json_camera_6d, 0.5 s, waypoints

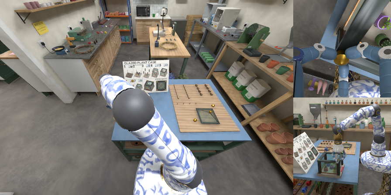R -197 85 674, 0 67 75, 100 3 -3, 19, tips 0 -18 132, 16 5 131, -14 11 132. Base. Head 0 49. Camera 1605, 0 -66 -75
{"arm": {"position": [-0.197, 0.085, 0.674], "rotation": [0.042, -0.745, 0.665, 0.999, 0.031, -0.029], "gripper": 0.019, "thumb": [0.000, -0.018, 0.132], "index": [0.016, 0.005, 0.131], "middle": [-0.014, 0.011, 0.132]}, "base": [0.000, 0.000, 0.000], "head": [0.000, 0.849]}

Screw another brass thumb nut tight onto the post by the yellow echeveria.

{"arm": {"position": [-0.197, 0.086, 0.673], "rotation": [-0.115, -0.741, 0.662, 0.993, -0.087, 0.075], "gripper": 0.004, "thumb": [0.000, -0.008, 0.125], "index": [-0.001, 0.004, 0.122], "middle": [-0.003, -0.003, 0.121]}, "base": [0.000, 0.000, 0.000], "head": [-0.002, 0.849]}
